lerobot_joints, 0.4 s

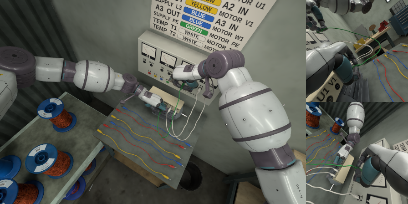R joints 101 37 -69 90 93 -71 -42, 786 -61 348, 25 -8 -96, 4 100 -7, 0, tips 24 44 133, 27 70 135, 9 56 79. L joints 103 38 -112 84 5 34 63, 737 -13 131, 11 -57 -81, -3 82 -58, 0, tips 24 -44 133, 27 -70 134, 9 -56 79. Torso joints 504. Base. Camera 336 -116 879, 49 20 -85, 49 -87 8
{"right_j1.pos": 101.0, "right_j2.pos": 36.6, "right_j3.pos": -69.4, "right_j4.pos": 90.0, "right_j5.pos": 92.6, "right_j6.pos": -71.1, "right_j7.pos": -42.5, "right_grip.pos": 0, "right_thumb_x.pos": 24.1, "right_thumb_y.pos": 44.3, "right_thumb_z.pos": 132.7, "right_index_x.pos": 27.2, "right_index_y.pos": 69.7, "right_index_z.pos": 135.3, "right_middle_x.pos": 9.0, "right_middle_y.pos": 55.5, "right_middle_z.pos": 79.1, "left_j1.pos": 102.6, "left_j2.pos": 37.8, "left_j3.pos": -112.5, "left_j4.pos": 84.1, "left_j5.pos": 5.4, "left_j6.pos": 34.2, "left_j7.pos": 62.9, "left_grip.pos": 0, "left_thumb_x.pos": 24.1, "left_thumb_y.pos": -44.4, "left_thumb_z.pos": 132.8, "left_index_x.pos": 27.2, "left_index_y.pos": -70.4, "left_index_z.pos": 134.5, "left_middle_x.pos": 9.0, "left_middle_y.pos": -56.0, "left_middle_z.pos": 79.1, "t1.pos": 504.4, "forward.pos": 0.0, "left.pos": 0.0, "turn_left.pos": 0.0}

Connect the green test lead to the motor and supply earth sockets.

{"right_j1.pos": 100.7, "right_j2.pos": 36.1, "right_j3.pos": -69.4, "right_j4.pos": 89.0, "right_j5.pos": 92.1, "right_j6.pos": -70.8, "right_j7.pos": -43.1, "right_grip.pos": 0, "right_thumb_x.pos": 24.0, "right_thumb_y.pos": 46.8, "right_thumb_z.pos": 132.2, "right_index_x.pos": 28.2, "right_index_y.pos": 66.7, "right_index_z.pos": 133.3, "right_middle_x.pos": 9.0, "right_middle_y.pos": 55.5, "right_middle_z.pos": 81.6, "left_j1.pos": 102.3, "left_j2.pos": 37.2, "left_j3.pos": -112.1, "left_j4.pos": 83.3, "left_j5.pos": 5.4, "left_j6.pos": 34.3, "left_j7.pos": 62.7, "left_grip.pos": 0, "left_thumb_x.pos": 25.0, "left_thumb_y.pos": -49.4, "left_thumb_z.pos": 130.5, "left_index_x.pos": 28.0, "left_index_y.pos": -65.9, "left_index_z.pos": 132.4, "left_middle_x.pos": 9.0, "left_middle_y.pos": -56.0, "left_middle_z.pos": 79.1, "t1.pos": 504.5, "forward.pos": 0.2, "left.pos": 0.0, "turn_left.pos": 0.0}
